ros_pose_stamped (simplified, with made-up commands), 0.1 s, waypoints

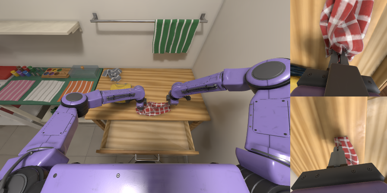R 528 -190 896, 20 0 -98, -98 0 -20, 2. L 524 31 832, 4 -5 -100, -100 0 -4, 12. Base. Head 0 54. Camera 123 0 1546, 58 0 -81, 0 -100 0
right_pose: {position: {x: 0.5280, y: -0.1900, z: 0.8957}, orientation: {x: -0.702, y: 0.705, z: -0.071, w: 0.073}}
right_gripper: {position: 0.0025}
left_pose: {position: {x: 0.5241, y: 0.0309, z: 0.8323}, orientation: {x: 0.707, y: -0.707, z: 0.034, w: 0.003}}
left_gripper: {position: 0.0121}
base: {forward: 0.0000, left: 0.0000, turn_left: 0.000}
head: {pan: 0.001, tilt: 0.951}

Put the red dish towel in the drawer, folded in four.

right_pose: {position: {x: 0.5282, y: -0.1891, z: 0.8965}, orientation: {x: -0.702, y: 0.705, z: -0.070, w: 0.072}}
right_gripper: {position: 0.0012}
left_pose: {position: {x: 0.5239, y: 0.0308, z: 0.8324}, orientation: {x: 0.707, y: -0.707, z: 0.034, w: 0.003}}
left_gripper: {position: 0.0190}
base: {forward: -0.0008, left: 0.0000, turn_left: 0.000}
head: {pan: 0.003, tilt: 0.950}
